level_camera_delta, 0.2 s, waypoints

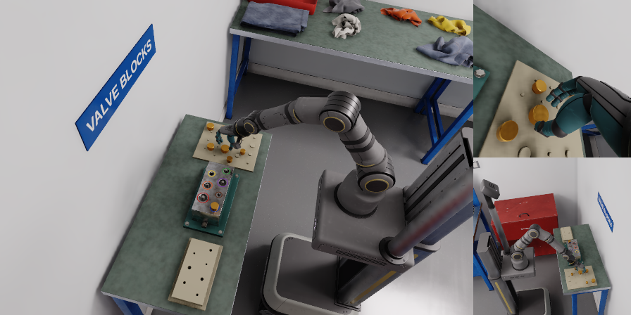R 41 970 824, 0 100 -1, -77 1 64, 38, tips 13 14 105, 20 65 106, 6 65 105. Base. Camera 1018, 7 78 62, 100 -9 0

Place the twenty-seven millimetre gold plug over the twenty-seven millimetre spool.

R500507500500500500499t500500500i500500500m500500500 B500500500
